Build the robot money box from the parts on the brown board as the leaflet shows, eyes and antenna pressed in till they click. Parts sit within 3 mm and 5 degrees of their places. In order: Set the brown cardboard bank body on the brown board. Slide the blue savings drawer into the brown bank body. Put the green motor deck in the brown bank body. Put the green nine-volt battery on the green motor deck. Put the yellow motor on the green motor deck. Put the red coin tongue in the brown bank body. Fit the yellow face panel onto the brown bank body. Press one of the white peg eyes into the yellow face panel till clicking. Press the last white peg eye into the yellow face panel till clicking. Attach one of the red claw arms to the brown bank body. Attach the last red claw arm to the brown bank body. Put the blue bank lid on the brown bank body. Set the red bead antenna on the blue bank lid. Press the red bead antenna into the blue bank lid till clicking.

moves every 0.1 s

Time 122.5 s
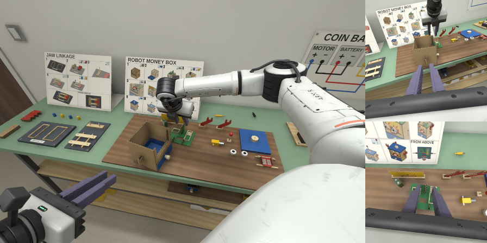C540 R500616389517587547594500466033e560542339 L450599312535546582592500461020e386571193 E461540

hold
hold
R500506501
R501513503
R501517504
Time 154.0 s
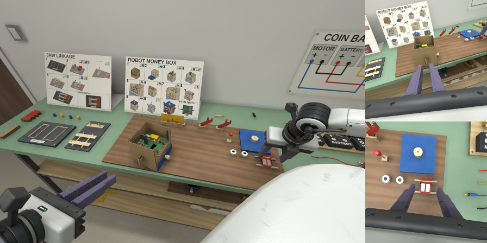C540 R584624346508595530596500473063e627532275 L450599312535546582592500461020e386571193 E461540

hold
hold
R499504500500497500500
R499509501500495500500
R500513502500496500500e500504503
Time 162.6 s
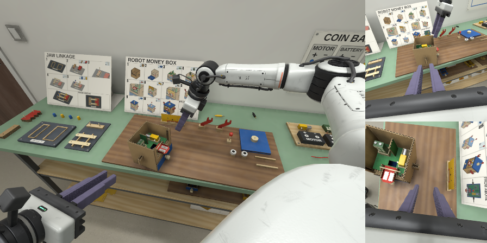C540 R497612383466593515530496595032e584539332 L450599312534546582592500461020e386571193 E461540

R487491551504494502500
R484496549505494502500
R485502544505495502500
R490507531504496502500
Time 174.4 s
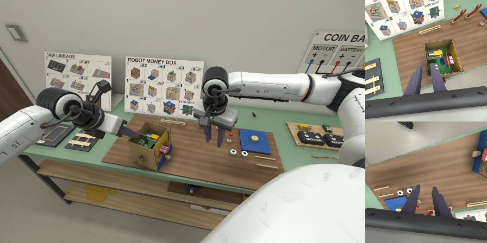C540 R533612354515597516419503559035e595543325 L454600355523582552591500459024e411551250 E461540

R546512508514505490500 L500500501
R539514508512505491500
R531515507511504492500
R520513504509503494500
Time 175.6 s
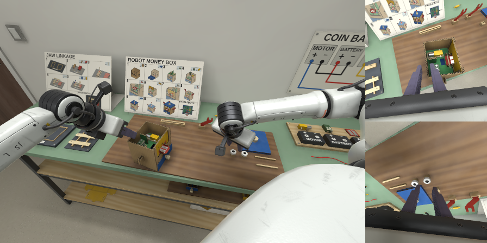C540 R553622359533587537425500567035e602543320 L454602356523582552591500460024e412551250 E461540

R502515502 L504515504
R502515502 L503515504
R501511502 L501512503
R501508502 L500508502
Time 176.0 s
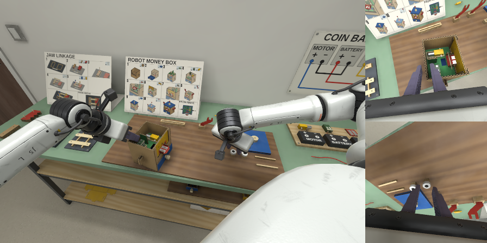C540 R554628360533587537425500567035e601544320 L455608357523582552591500460024e414554251 E461540

R501506501 L501506501
R501504500 L501505501
R500502500
hold
R500500500
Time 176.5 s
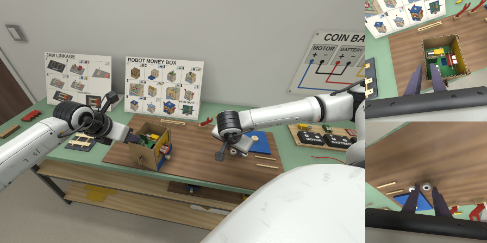C540 R554630360533587537425500567035e601545321 L455609358523582552591500460024e415555251 E461540

R500500500500500500465 L500500500500500500476
hold
hold
hold
hold
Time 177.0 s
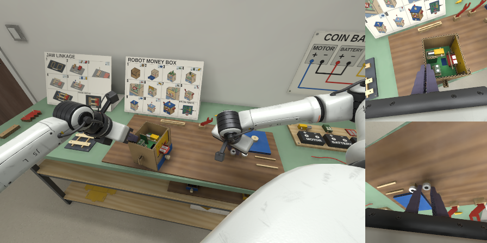C540 R554630360533587537425500567023e601545321 L455609358523582552591500460003e415555251 E461540

hold
hold
hold
R500494500
R500488500500501501500
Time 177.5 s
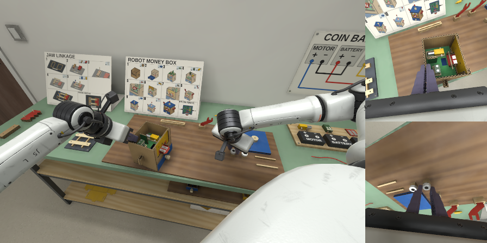C540 R554628360533587537425500567022e601544320 L455609358523582552591500460003e415555251 E461540

R499488499498504503500
R497491498495507505500
R493492496493509508500
R489492494492511510500
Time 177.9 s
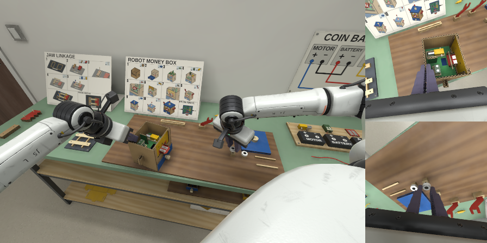C540 R552623358528592526434499575022e603542319 L455609358523582552591500460003e415555251 E461540

R487493493492512511500
R485494494492512512500
R484496493491512511500
R482496492491512511500
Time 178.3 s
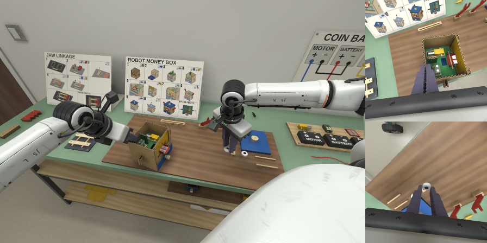C540 R545621355515598509449499586022e603541319 L455609358523582552591500460003e415555251 E461540

R481496493492512512500
R482496493492512512500
R482497493491512511500
R480497493491512511500
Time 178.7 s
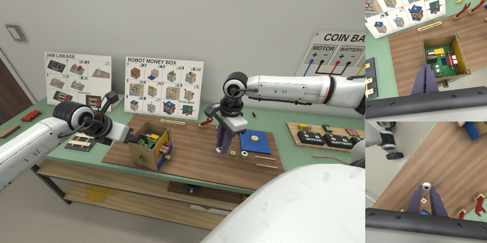C540 R537619352498600495467504594022e603541319 L455609358523582552591500460003e415555251 E461540

R480497492492512511500
R480497492492512511500
R480497493491513511500
R480497494491513512500
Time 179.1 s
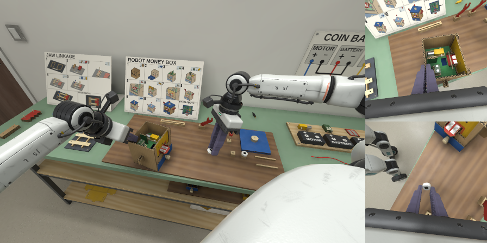C540 R527618349479596484484512598022e604540319 L455609358523582552591500460003e415555251 E461540

R479496494492512512500
R479496494492512511500
R479496494492512511500
R480497494492512512500
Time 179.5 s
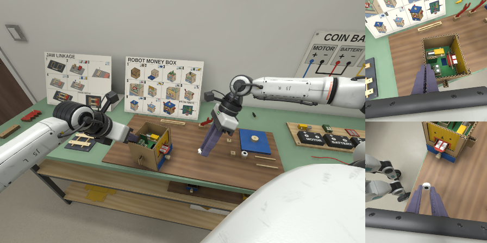C540 R518616346459589479500523597022e605540317 L455609358523582552591500460003e415555251 E461540

R480497495492512512500
R479496495491512511500
R479496495491512511500
R479496495492512511500
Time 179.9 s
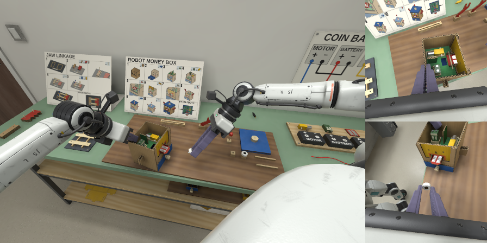C540 R509615344440577477513537592022e606540316 L455609358523582552591500460003e415555251 E461540

R480496496492512512500
R480496497492512512500
R479496497491512511500
R479496496491512511500
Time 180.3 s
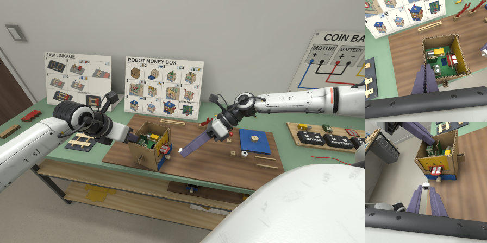C540 R499613342424562481521552583022e606540316 L455609358523582552591500460003e415555251 E461540

R479496497492512512500
R480497499492513512500
R481497500492513511500
R481497500492512511500
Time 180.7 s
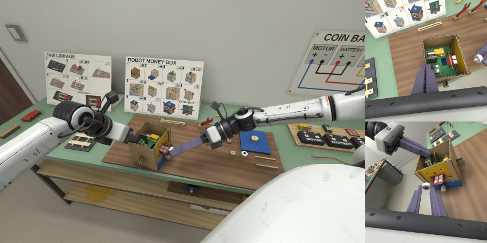C540 R490611342412546490526566571022e606542316 L455609358523582552591500460003e415555251 E461540

R482498501492511511500
R484499503492510510500
R488500504494508507500
R493500503497506504500e496504503
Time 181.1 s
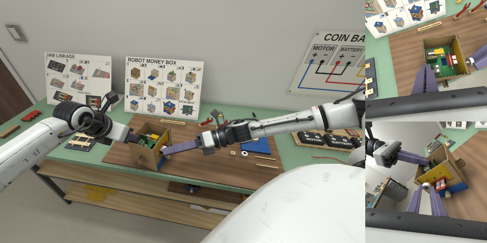C540 R484612343406533498526576560022e604546317 L455609358523582552591500460003e415555251 E461540

R497500502499503502500
hold
R500500500
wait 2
R498499501
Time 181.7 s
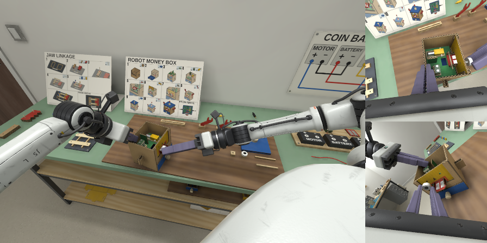C540 R484612343405532500526576559022e603547318 L455609358523582552591500460003e415555251 E461540

R495499502500500501500
R495500502
R496500502
R496500502
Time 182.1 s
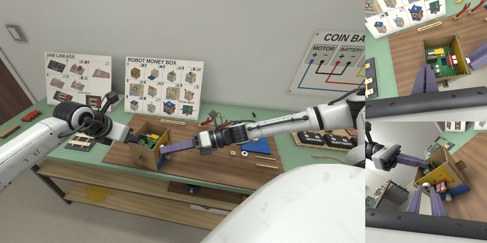C540 R482611344405531500525577559022e602548319 L455609358523582552591500460003e415555251 E461540

R496500502
R497500501
hold
hold
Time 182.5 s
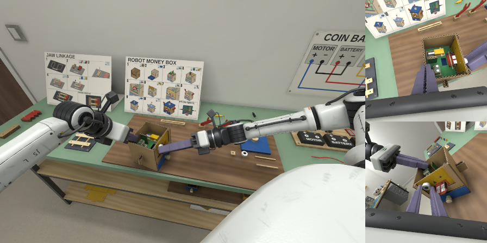C540 R480611345405531500525577559022e602548319 L455609358523582552591500460003e415555251 E461540

hold
R498500501 L501500500
R495500502 L503500499
R494500503 L505500498
R494499503 L508500497
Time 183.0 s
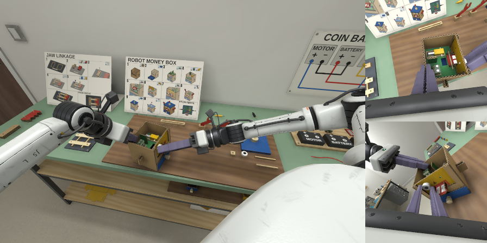C540 R479611345405532499525577559022e601549320 L455609358522582553592501460003e415555251 E461540

R493499503 L510500496
R492499503 L512500496
hold
hold
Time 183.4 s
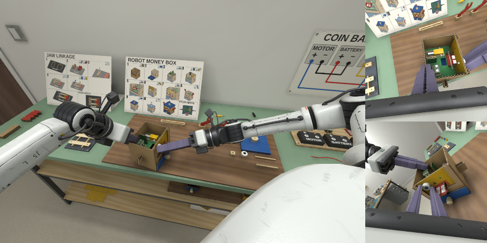C540 R479611346405532499525577559022e600549320 L455609357521582553592501462003e414555251 E461540

R496500502500501500500 L509501499
R499500500 L506501500
R501500499 L503501501
R503500499 L501500501
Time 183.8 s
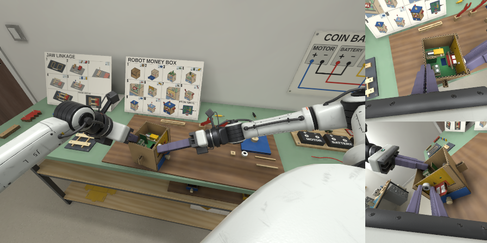C540 R479611345405532500526577559022e601549320 L455609358522582553592500460003e415555251 E461540

R504500498 L500500500
R504500498
hold
L497500501
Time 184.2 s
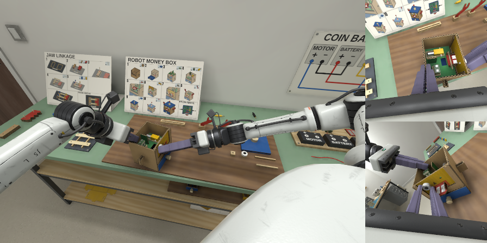C540 R480611345405532500526577559022e602548319 L456609357523582552591500459003e415555251 E461540

hold
hold
R499500500
R498500501500499500510
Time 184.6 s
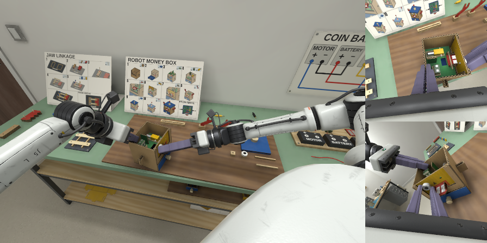C540 R480611345405532500526577559022e602549319 L456609358523582552591500459003e415555251 E461540

R498500501500500500506
hold
hold
R501501501500500500500
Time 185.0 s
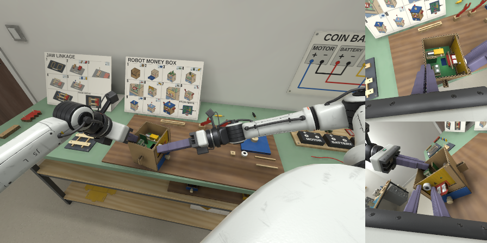C540 R480611345405532500526577559028e601549320 L455609358523582552592500460003e415555251 E461540

hold
hold
hold
R507500497
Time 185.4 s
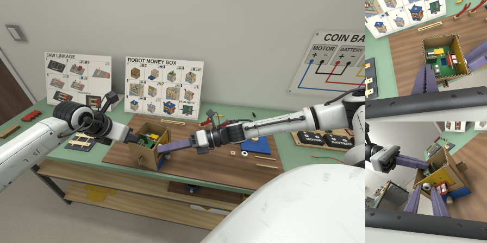C540 R480611345405531500526577559028e601549319 L455609358523582552592500460003e415555251 E461540

R514499494501499499500
R517499493503496496500
R517500493505492493500
R518501495506490491500
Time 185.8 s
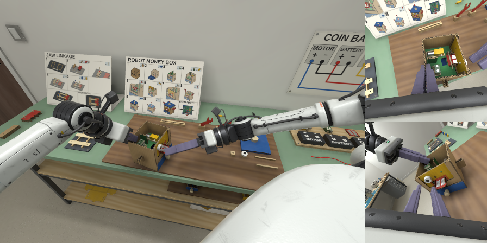C540 R488611342408539495526571565028e605544317 L455609358523582552591500460003e415555251 E461540

R520502497507489489500
R521502499507488489500
R522503500507488488500
R522503500508488488500
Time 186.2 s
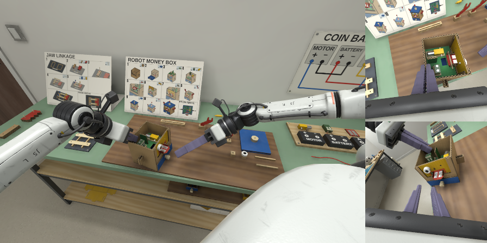C540 R497612341418556484525559577028e607540315 L455609358523582552591500460003e415555251 E461540

R523503501508488489500
R523503501508489489500
R523502502508489488500
R523502502507488488500
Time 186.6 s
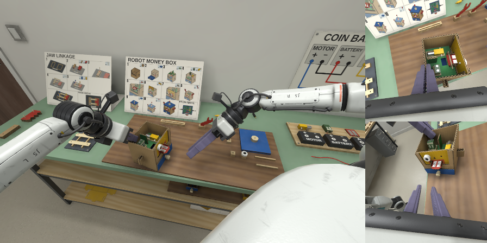C540 R508613342433571479520544587028e608538314 L455609358523582552591500460003e415555251 E461540

R523502503507488488500
R523502503508488489500
R523503503508488489500
R523502504508489488500
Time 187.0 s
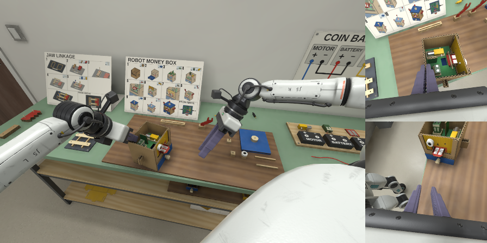C540 R518614344451584478510531595028e608537314 L455609358523582552591500460003e415555251 E461540

R523502504507489488500
R524502504507488489500
R524502505507488489500
R523501505508489488500
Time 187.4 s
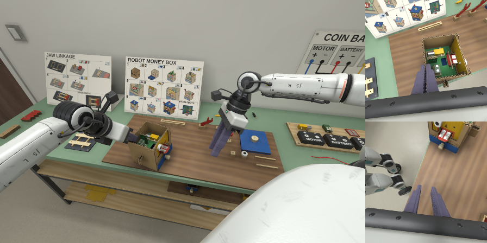C540 R529615346470593481497519598028e608537314 L455609358523582552591500460003e415555251 E461540

R523501505508489488500
R524502505507488488500
R523502505507488488500
R522501506508489489500
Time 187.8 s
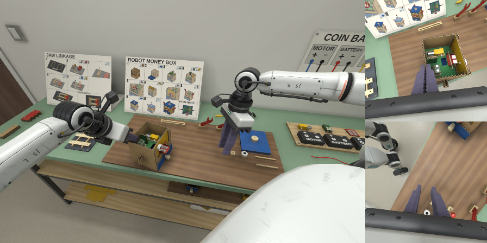C540 R539615348490599489482509598028e608537314 L455609358523582552591500460003e415555251 E461540

R522501506508489489500
R523502506508488488500
R522502506507488488513
R522502506507489488500
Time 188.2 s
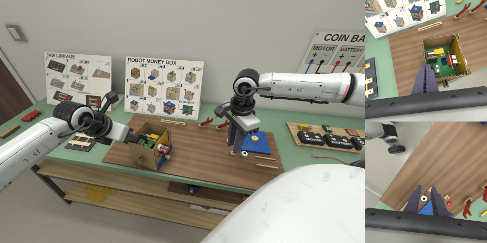C540 R549616351509600501465502594029e608537314 L455609358523582552591500460003e415555251 E461540

R521502506508489488500
R520502506508489489500
R519503506507489489500
R519504506507489488500
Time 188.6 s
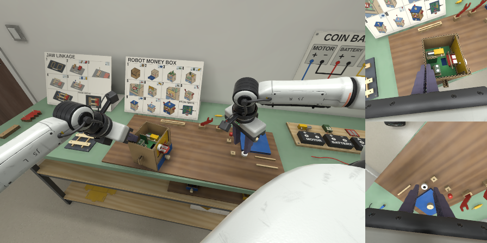C540 R558617354525596515450499586041e609537313 L455609358523582552591500460003e415555251 E461540

R516504506508488488500
R513505505508489489500
R510506504506491491500
R506506503504493493500
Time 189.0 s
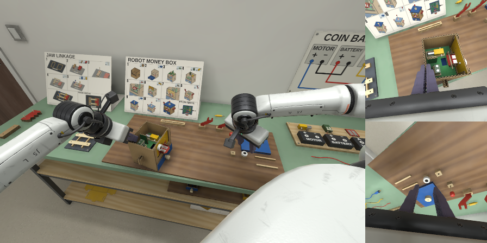C540 R564620356536589530436500577041e608538314 L455609358523582552591500460003e415555251 E461540

R502505502503495495500
hold
hold
hold
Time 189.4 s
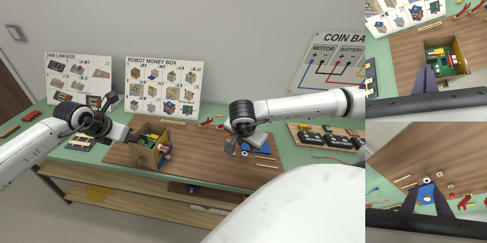C540 R564620356538587533434500575041e607539315 L455609358523582552591500460003e415555251 E461540

R502506501
R502513501
R502515501
R502514502
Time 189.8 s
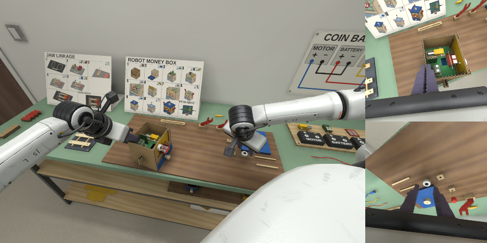C540 R565626357538587533434500575041e607540315 L455609358523582552591500460003e415555251 E461540

R502511502
R502508501
R501506501
R501504501
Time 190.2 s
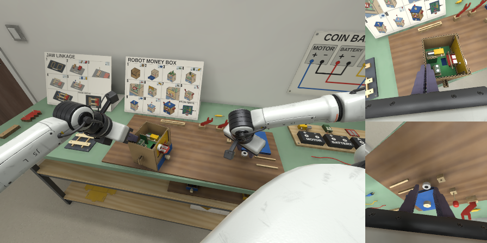C540 R565629357538587533434500575041e606541316 L455609358523582552591500460003e415555251 E461540

R500502500
R500501500
hold
R500500500500500500460
R500500500500500500460
R500500500500500500460
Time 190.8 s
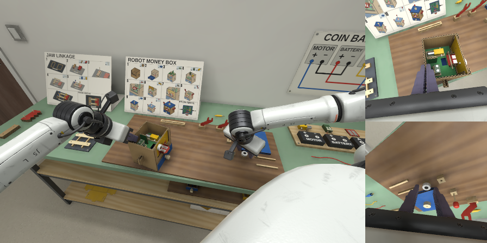C540 R566630357538587533434500575041e606541316 L455609358523582552591500460003e415555251 E461540

hold
R500500500500500500460
hold
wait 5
R500493500
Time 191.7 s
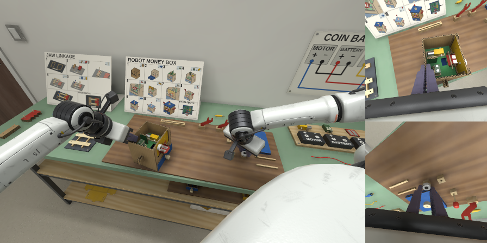C540 R566630357538587533434500575022e606541316 L455609358523582552591500460003e415555251 E461540

R500488500
R498488499499502503500
R496491498497506506500
R492492498495509509500
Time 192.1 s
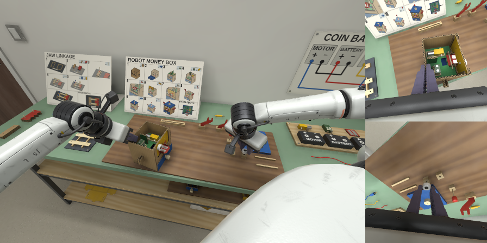C540 R565625357535589529437499578022e608538314 L455609358523582552591500460003e415555251 E461540

R487492497494510512500
R484493497494510513500
R482494497494510513500
R480495497493511513500
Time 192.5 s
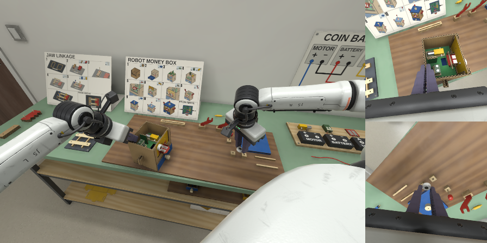C540 R558622356521596516451496587022e609536313 L455609358523582552591500460003e415555251 E461540

R479496497493511513500
R478496497494511513500
R477496496494511513500
R477496497494510513500
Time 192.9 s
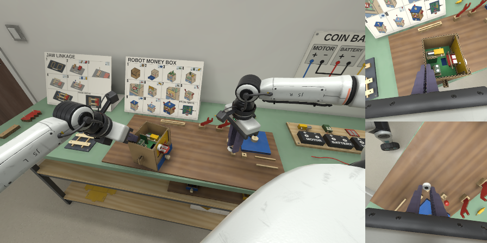C540 R548620354503600504468497595022e609536313 L455609358523582552591500460003e415555251 E461540

R477497497494510513500
R477497497494511513500
R476496498494511513500
R476496498493511513500
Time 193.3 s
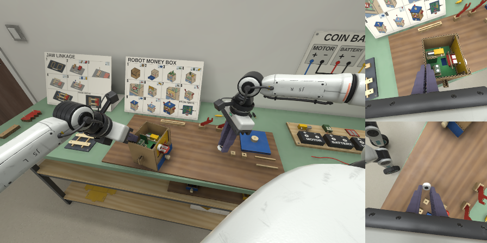C540 R537618353483598496484501599022e609536313 L455609358523582552591500460003e415555251 E461540

R476497497493511513500
R476497498494511513500
R476496499494510513500
R476496499494510513500
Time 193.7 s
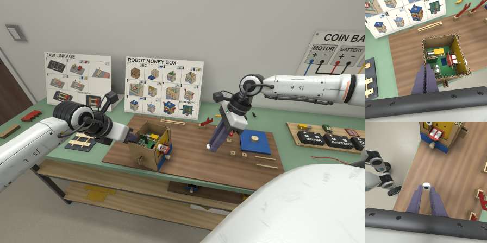C540 R527616352463592491500510600022e609536313 L455609358523582552591500460003e415555251 E461540

R475497498494511513500
R475497499494511513500
R476496499494511513500
R476496500494511513500
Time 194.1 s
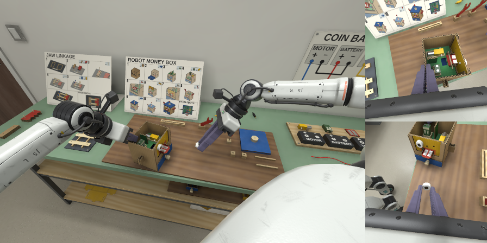C540 R515615352444582490514521597022e609537313 L455609358523582552591500460003e415555251 E461540

R476496500494511513500
R476496500493511513500
R476496500493510513500
R477496501494510513500
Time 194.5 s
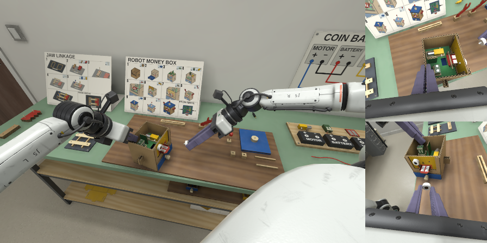C540 R504613352427568493524534591022e608538314 L455609358523582552591500460003e415555251 E461540

R477496502494511513500
R477497502494511513500
R478497503494511513500
R480498504494510512500
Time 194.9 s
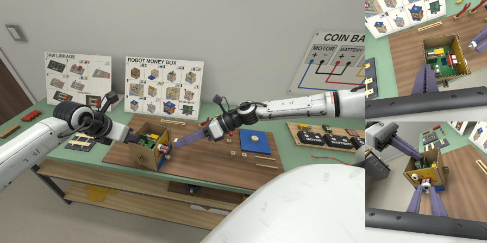C540 R494612353415552501530548582022e607541315 L455609358523582552591500460003e415555251 E461540

R483499504495509511500
R488500504496508508500
R492500504498505505500e496503505
R496500502499502502500
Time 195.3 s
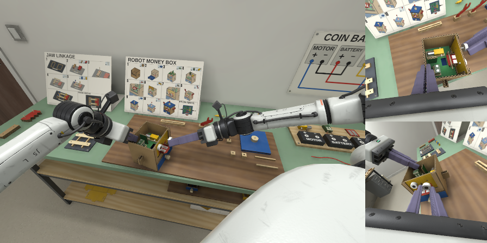C540 R489612355409541508533557575022e605544317 L455609358523582552591500460003e415555251 E461540

hold
hold
hold
R498500501500500501500
